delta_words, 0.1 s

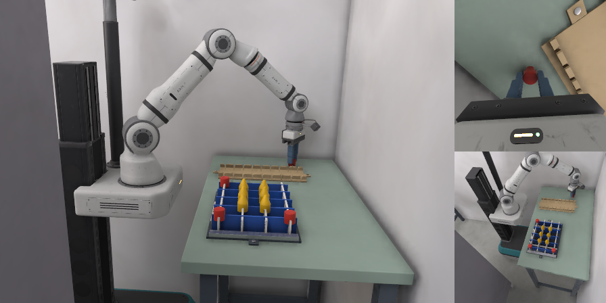R 265 431 1441, 0 100 0, -55 0 -84, 27. Camera 458, 1 27 96, 100 -2 0

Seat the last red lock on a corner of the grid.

R up 5 tipaway 0 close 26
